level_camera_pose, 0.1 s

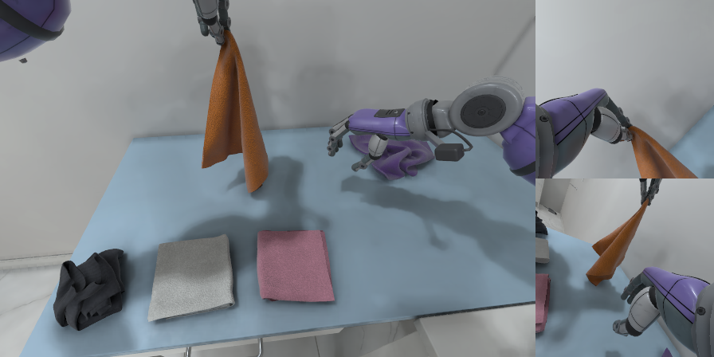R 162 310 361, -20 97 16, -75 -26 61, 41, tips 15 19 124, 21 74 125, 4 75 125, -12 74 122. L -77 97 427, 8 87 49, -15 50 -85, 0, tips 14 -39 126, 22 -53 126, 3 -49 125, -13 -47 122. Base. Head -6 46. Camera 1271, 0 72 70, 100 0 0
R541577340480597516425474561041t500500500i500500500m500500500r500500500 L481524357508587549485550415000t500500500i500500500m500500500r500500500 B500500500 E500500

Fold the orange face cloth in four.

R541577340480597516425474561040i500501500m499500499 L481523356512587549480550416000t505462481i496523489m502508495
